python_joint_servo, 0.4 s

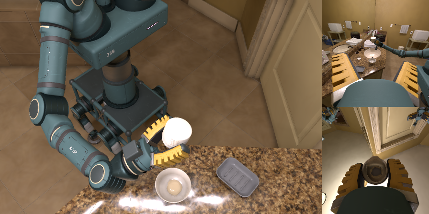R joints 63 109 115 78 161 -57 93, 652 -301 340, 39 75 54, -89 46 -1, 49. L joints 21 19 3 100 65 83 51, 540 195 470, 18 -98 -7, -98 -18 -11, 87. Torso joints 217. Camera 834 -550 890, -39 42 -82, 72 70 2
right.servo_j([1.092, 1.902, 2.000, 1.358, 2.810, -0.993, 1.618])
right.gripper.move(0.049)
left.servo_j([0.359, 0.337, 0.050, 1.738, 1.142, 1.456, 0.894])
left.gripper.move(0.087)
torso.move(0.217)

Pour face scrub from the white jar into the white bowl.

right.servo_j([1.102, 1.918, 1.981, 1.346, 2.819, -1.011, 1.590])
right.gripper.move(0.040)
left.servo_j([0.361, 0.332, 0.050, 1.742, 1.142, 1.459, 0.891])
